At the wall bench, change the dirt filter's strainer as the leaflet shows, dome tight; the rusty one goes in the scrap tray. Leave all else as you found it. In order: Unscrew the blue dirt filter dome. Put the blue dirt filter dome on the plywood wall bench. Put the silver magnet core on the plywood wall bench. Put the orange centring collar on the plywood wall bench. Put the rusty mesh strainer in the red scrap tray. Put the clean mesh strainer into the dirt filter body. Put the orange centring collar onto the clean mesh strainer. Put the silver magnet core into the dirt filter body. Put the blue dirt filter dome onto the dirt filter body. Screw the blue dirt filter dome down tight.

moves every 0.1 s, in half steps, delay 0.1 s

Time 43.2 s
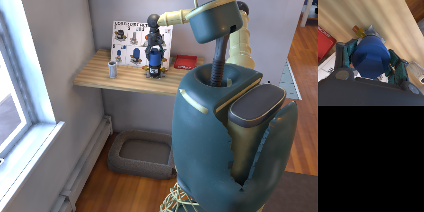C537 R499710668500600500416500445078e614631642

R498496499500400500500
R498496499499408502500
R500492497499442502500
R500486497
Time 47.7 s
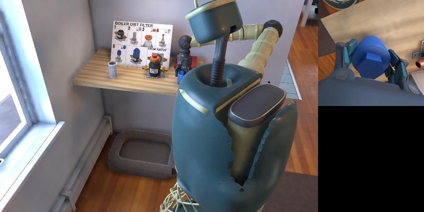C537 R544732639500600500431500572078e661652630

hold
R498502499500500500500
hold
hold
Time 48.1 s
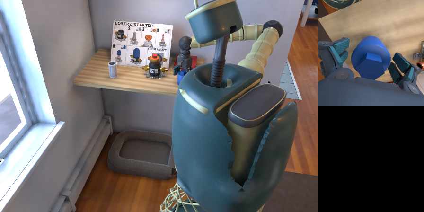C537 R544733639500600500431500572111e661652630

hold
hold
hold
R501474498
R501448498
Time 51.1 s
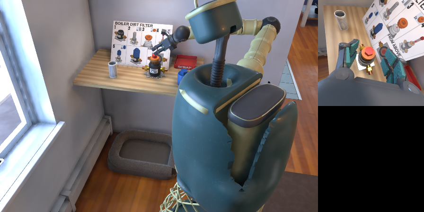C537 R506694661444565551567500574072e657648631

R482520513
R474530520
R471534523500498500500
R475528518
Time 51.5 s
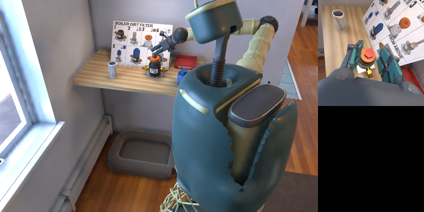C537 R502699665443565551567500574049e652646633

R483520512
R491510505
R496504502
hold
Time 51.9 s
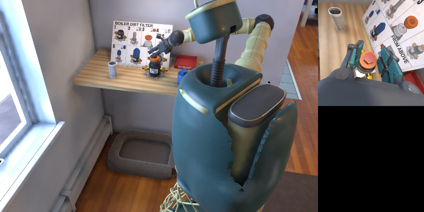C537 R498703667443564551567500574049e649645635

R500500500
R500500500500500500460
R498500499500500500460
R498498499500500500460
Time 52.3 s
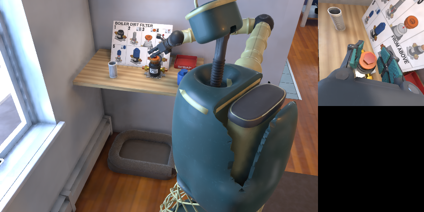C537 R498703667443564551567500574037e649645635

R498498499500500500463
hold
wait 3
R501478498
R501454498
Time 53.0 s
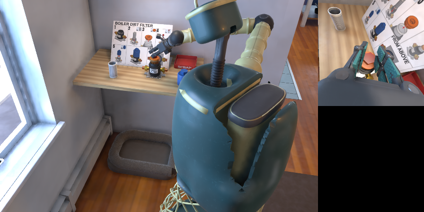C537 R498702668443565551567500574029e649645635

R500430497
R498416496
R497410497e502476491
R493418499e497478495
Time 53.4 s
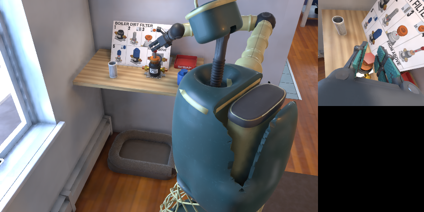C537 R498688667443565551567500575029e650640633

R465450502500502500500
R432486505500506500500
R410516507503508500500
R405534506502506501500
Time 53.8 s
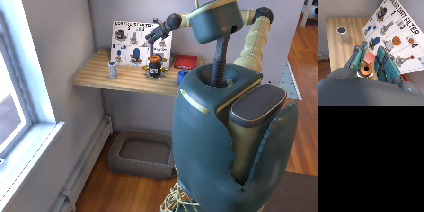C537 R486681669445565553569500572029e637631636

R409544504500506500500
R414550505500506500500
R422554504502506501500
R432558502502506501500
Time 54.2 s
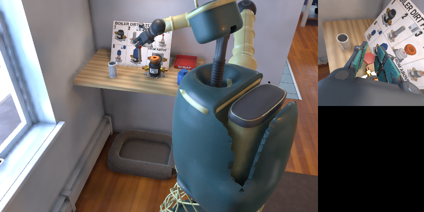C537 R469690670447565555572500569029e614627640

R448564502
R460566502500502500500
R476556501
R490542500
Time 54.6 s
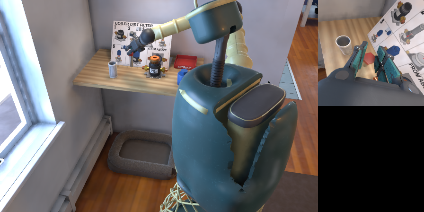C537 R458705671449565557574500567029e601630643

R498524499
R501510498
hold
hold
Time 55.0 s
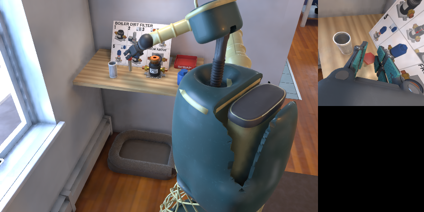C537 R458708671449565557574500567029e600632644

hold
R500510497
R500522497
R500526497
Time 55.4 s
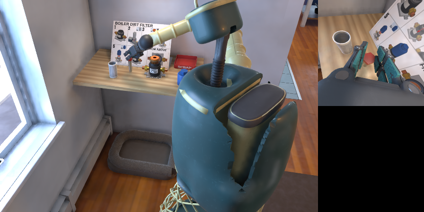C537 R458711671449565557574500567029e599633644

R500522500
R501512498
R500508497499502502524
hold
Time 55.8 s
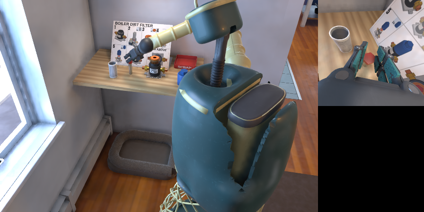C537 R458715671449565557575501567035e599635645

R498502499500500500500
R500500500
hold
hold
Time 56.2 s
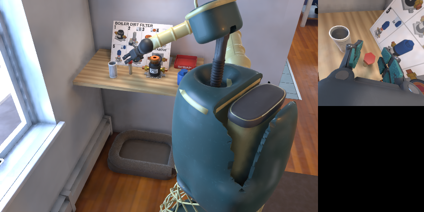C537 R458715671449565557574500567053e599635645

hold
R498480499
R501458498
R517442495e530482491
R535438492500498500500
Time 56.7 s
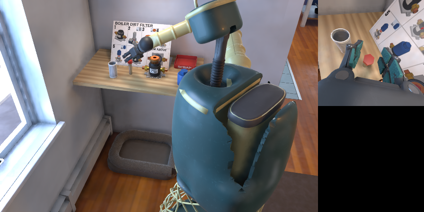C537 R458709671449564557574500567053e602632644

R558450488498496499500
R578464483498494499535
R587478480498494499500
R593488480500494497500
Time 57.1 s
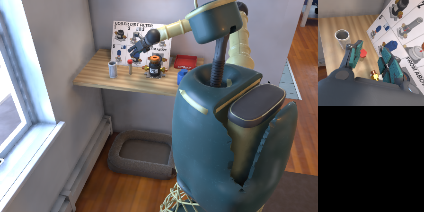C537 R472699668447565554572501569063e621632641

R595492481500494497500
R596496479498494499500
R592496479498496499500
R583496482498496499500
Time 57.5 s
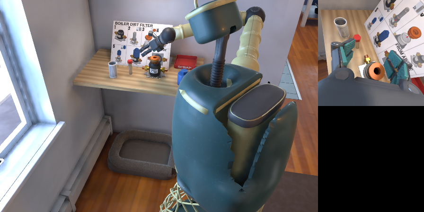C537 R495698663445566552569500573088e645640635

R562496486498496499500
R542498490
R522500495500498497500
R510500498
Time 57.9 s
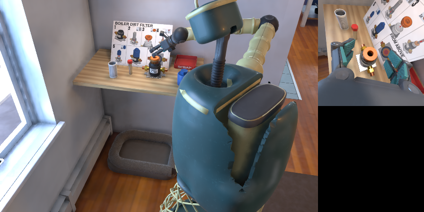C537 R505697661444566550567501574088e657647631

hold
hold
R500500500
hold
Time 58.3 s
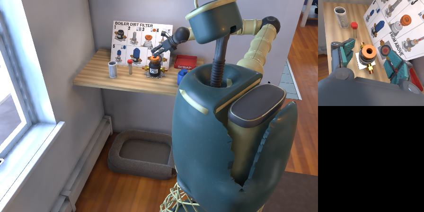C537 R506697661444567550567500574088e657647631

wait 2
R491510505500500500486
R482520513
R474530523
R470534525
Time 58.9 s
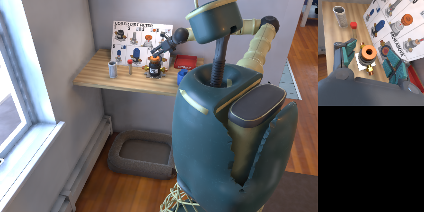C537 R502701664444567550567500575074e653646633

R475528521
R482518513500500500500
R489510507
R493504502
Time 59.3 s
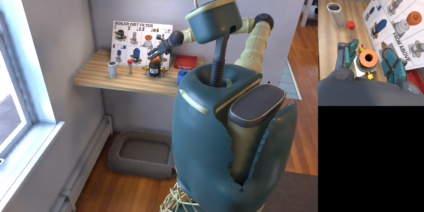C537 R499706667445567550567500574074e648644635

R497502500
hold
hold
R500498497500500500460
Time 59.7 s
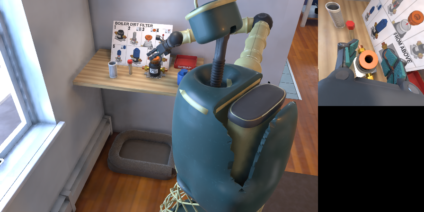C537 R498706668445567550567500574074e647644635

R498498499500500500460
R498498499500500500460
R498500499500500500460
R501500498500500500490
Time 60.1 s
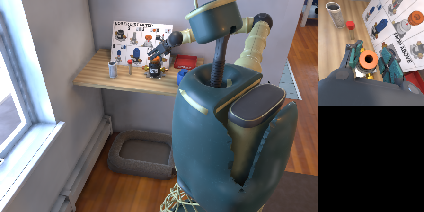C537 R498706668445567550567500574053e647644635

R501500498500500500490
R498500499500500500490
hold
hold
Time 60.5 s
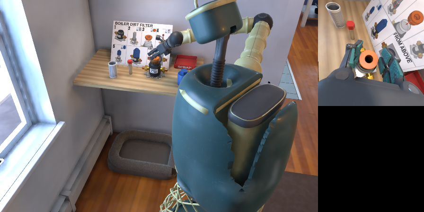C537 R498706668445567550567500574053e647644635

hold
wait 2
R500476497
R493458489
R470468463500504500500e470478509
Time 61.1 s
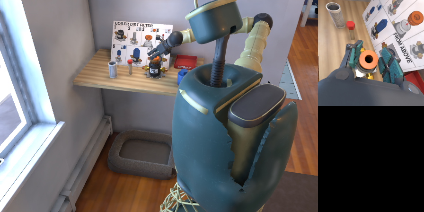C537 R498702667444567549567501574053e648642635

R446498436501506498500e434468522
R435528425501506498500
R438544424500506500500
R447556432499506502500
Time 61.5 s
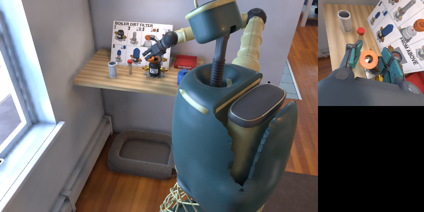C537 R486706652447567552570500571053e630636640

R455564444499504502500
R466572460500502500500
R477574471500502500500
R488564483
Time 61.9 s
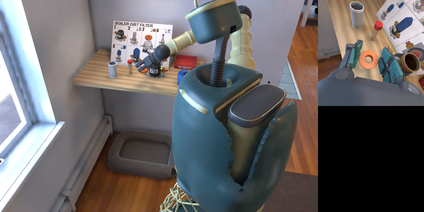C537 R478719643449567554572500569053e614638644

R496548492
R500526497
R500512500
hold
